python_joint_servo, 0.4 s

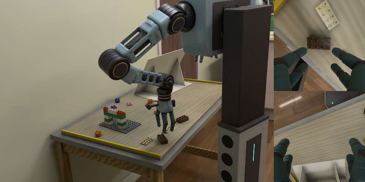R joints 70 82 -84 130 79 -81 -41, 352 -298 1048, 0 0 -100, 0 100 0, 112, tips 19 -66 131, 19 66 131, -19 66 131, -19 -66 131. L joints 23 63 -94 131 -160 69 64, 167 197 845, 1 1 -100, 94 -34 1, 47, tips 19 32 131, 19 -32 131, -19 -32 131, -19 32 131. Torso joints 851. Base. Camera -807 1046 1465, 77 -55 -32, -60 -80 -7
right.servo_j([1.230, 1.435, -1.470, 2.272, 1.382, -1.422, -0.722])
right.gripper.move(0.112)
right.move_thumb(0.019, -0.066, 0.131)
right.move_index(0.019, 0.066, 0.131)
right.move_middle(-0.019, 0.066, 0.131)
right.move_ring(-0.019, -0.066, 0.131)
left.servo_j([0.395, 1.099, -1.639, 2.288, -2.792, 1.204, 1.123])
left.gripper.move(0.047)
left.move_thumb(0.019, 0.032, 0.131)
left.move_index(0.019, -0.032, 0.131)
left.move_middle(-0.019, -0.032, 0.131)
left.move_ring(-0.019, 0.032, 0.131)
torso.move(0.851)
base.move(0.000, 0.000, 0.000)

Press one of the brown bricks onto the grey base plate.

right.servo_j([1.229, 1.436, -1.470, 2.273, 1.381, -1.421, -0.722])
left.servo_j([0.412, 1.083, -1.678, 2.260, -2.807, 1.184, 1.101])
left.gripper.move(0.048)
left.move_middle(-0.019, -0.033, 0.131)
